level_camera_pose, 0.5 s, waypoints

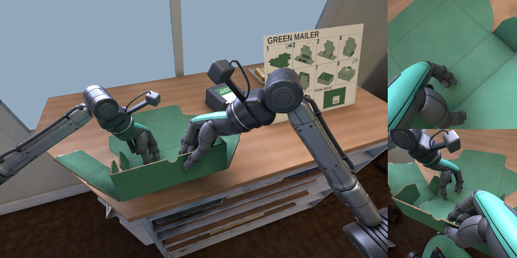R -15 318 210, -46 71 -53, -44 33 83, 0, tips 15 38 124, 21 51 124, 2 50 124, -12 49 121, -28 49 109. L -121 439 293, 30 83 -47, 3 -51 -86, 53, tips 15 -13 125, 23 -80 126, 5 -83 126, -10 -40 66, -21 -39 60. Base. Head 0 42. Camera 476, 0 72 69, 100 0 0
R496579303454571447456533583000t500500500i500500500m500500500r500500500l500500500 L470610323530583453503449414053t500500500i500500500m500500500r500500500l500500500 B500500500 E500500

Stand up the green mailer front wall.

R493579313460555427462562568000t501526488i499490496m503490494r500499500 L469611323532573439492438422058m500492502
